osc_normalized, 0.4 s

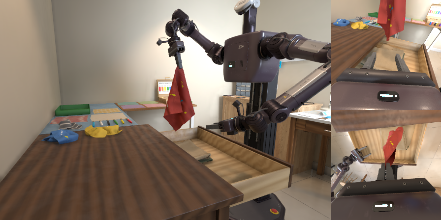R 481 -52 512, -15 21 -97, 0 -98 -22, 2. L 415 170 225, 33 -91 -26, -94 -34 0, 55. Base. Camera 957 872 451, -38 -91 -17, -92 39 0

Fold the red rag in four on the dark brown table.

[-0.002, 0.005, 0.001, -0.017, 0.156, -0.322, 1.00, 0.000, 0.000, 0.000, 0.000, 0.000, 0.000, -0.01, 0.000, 0.000, 0.000]
